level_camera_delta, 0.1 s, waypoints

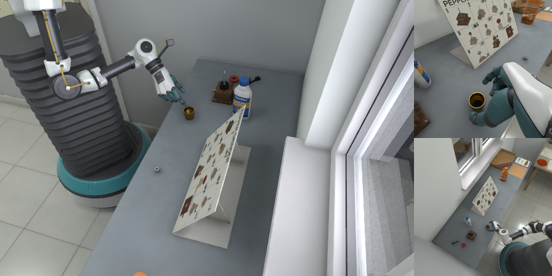R -107 772 896, 57 82 7, 12 0 -99, 42, tips 15 8 124, 15 86 125, 7 44 74, -10 40 66, -22 39 59. Base. Camera 873, -1 75 66, 100 2 0

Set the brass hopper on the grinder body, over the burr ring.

R487512489500506500499t500500500i500500500m500500500r500500500l500500500 B500500500
